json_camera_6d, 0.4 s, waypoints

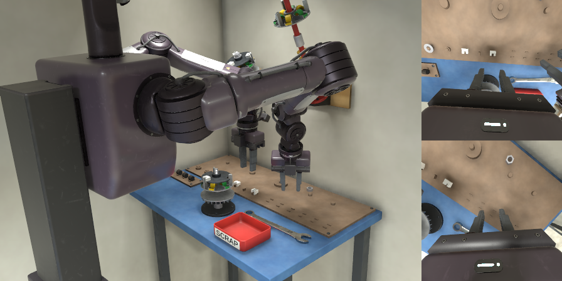R 245 140 1263, 11 83 54, 98 2 -22, 33. L 122 82 1348, 5 95 31, 60 22 -77, 34. Base. Camera 1472, -5 -95 -31
{"right": {"position": [0.245, 0.140, 1.263], "rotation": [0.189, -0.552, 0.812, 0.976, 0.015, -0.217], "gripper": 0.033}, "left": {"position": [0.122, 0.082, 1.348], "rotation": [0.795, -0.222, 0.564, 0.605, 0.220, -0.765], "gripper": 0.034}, "base": [0.000, 0.000, 0.000]}

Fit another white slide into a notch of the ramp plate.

{"right": {"position": [0.245, 0.140, 1.263], "rotation": [0.189, -0.553, 0.812, 0.976, 0.016, -0.217], "gripper": 0.033}, "left": {"position": [0.147, 0.130, 1.379], "rotation": [0.799, -0.227, 0.558, 0.600, 0.224, -0.768], "gripper": 0.034}, "base": [0.000, 0.000, 0.000]}
